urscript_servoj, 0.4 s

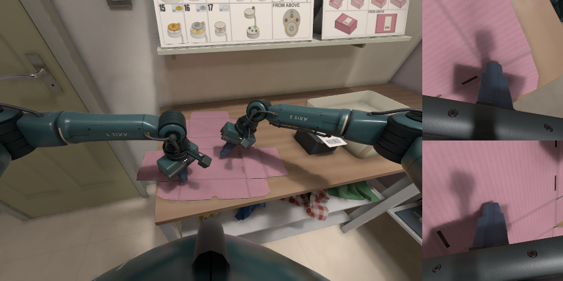R joints 83 31 -97 84 -75 58 -134, 512 -48 35, -1 46 -89, -1 89 46, 0. L joints 86 32 -97 111 -97 82 -52, 398 88 42, 1 0 -100, -75 66 0, 0. Torso joints 298. Base. Head 0 43. Camera 112 0 472, 73 0 -68, 0 -100 0
servoj([1.4511, 0.5362, -1.6908, 1.4631, -1.3161, 1.0118, -2.3427]) # right
rq_move(255) # right
servoj([1.4990, 0.5573, -1.6973, 1.9349, -1.6953, 1.4396, -0.9003]) # left
rq_move(255) # left
set_torso([0.298])
set_base([0.000, 0.000, 0.0000])
set_head([-0.0017, 0.7500])

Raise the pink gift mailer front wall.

servoj([1.3585, 0.4959, -1.6649, 1.3707, -1.2717, 0.9413, -2.4623]) # right
rq_move(254) # right
servoj([1.4483, 0.4212, -1.6682, 2.0521, -1.7368, 1.4901, -0.0189]) # left
set_base([0.000, 0.000, -0.0001])
